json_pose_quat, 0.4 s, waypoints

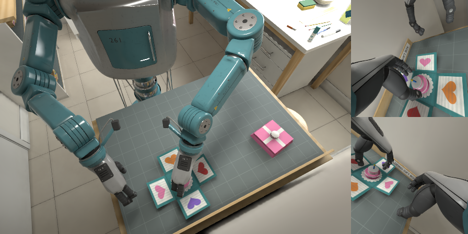R 649 -19 107, -5 13 -99, 93 36 0, 64, tips 15 8 125, 21 86 126, 4 87 125. L 644 146 73, -1 3 -100, -92 38 2, 58, tips 15 -9 125, 22 -83 126, 4 -83 126. Base. Camera 786 135 695, -51 2 -86, 11 99 -4
{"right": {"position": [0.649, -0.019, 0.107], "rotation": [0.057, -0.566, -0.822, -0.040], "gripper": 0.064, "thumb": [0.015, 0.008, 0.125], "index": [0.021, 0.086, 0.126], "middle": [0.004, 0.087, 0.125]}, "left": {"position": [0.644, 0.146, 0.073], "rotation": [0.006, -0.557, 0.831, 0.015], "gripper": 0.058, "thumb": [0.015, -0.009, 0.125], "index": [0.022, -0.083, 0.126], "middle": [0.004, -0.083, 0.126]}, "base": [0.000, 0.000, 0.000]}

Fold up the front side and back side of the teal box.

{"right": {"position": [0.652, -0.006, 0.096], "thumb": [0.015, 0.007, 0.125], "index": [0.021, 0.087, 0.126], "middle": [0.004, 0.086, 0.125]}, "left": {"position": [0.641, 0.196, 0.108], "rotation": [-0.015, -0.656, 0.754, -0.013], "gripper": 0.064, "thumb": [0.015, -0.007, 0.125], "index": [0.022, -0.087, 0.126], "middle": [0.004, -0.087, 0.126]}}
